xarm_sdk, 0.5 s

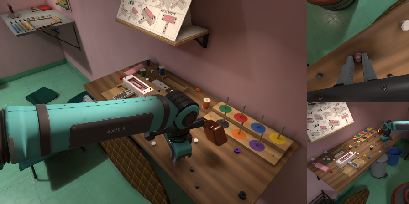R 519 -83 21, 0 0 -100, 39 92 0, 18. Camera 214 -334 588, 51 59 -63, 74 -67 -3
arm.set_servo_cartesian([519.1, -83.3, 20.6, 179.9, -0.1, 157.1])
arm.set_gripper_position(140)

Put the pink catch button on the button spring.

arm.set_servo_cartesian([521.6, -73.6, 33.7, 180.3, -0.3, 157.1])
arm.set_gripper_position(3)
